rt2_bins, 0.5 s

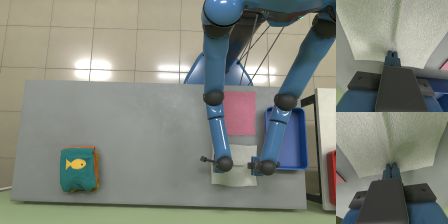R 617 -144 17, 1 0 -100, 100 -7 1, 7. L 632 50 16, 0 0 -100, -100 7 0, 4. Base. Camera 580 -413 1452, -17 1 -99, 1 100 1

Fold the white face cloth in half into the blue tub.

0 128 128 134 127 127 128 251 128 128 135 129 126 128 250 128 128 128
